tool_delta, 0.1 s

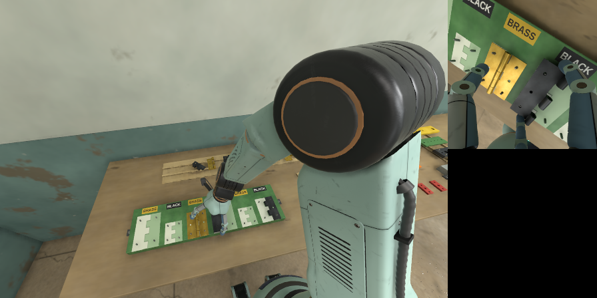R -51 631 253, -28 96 -5, 94 28 19, 133, tips 0 -71 150, 68 34 148, -68 34 148. Base. Head -12 46. Camera 1538, 0 72 70, 100 0 0

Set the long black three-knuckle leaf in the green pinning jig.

R500500499500500500485t500499500i490498503m510498503 B500500500 E500500
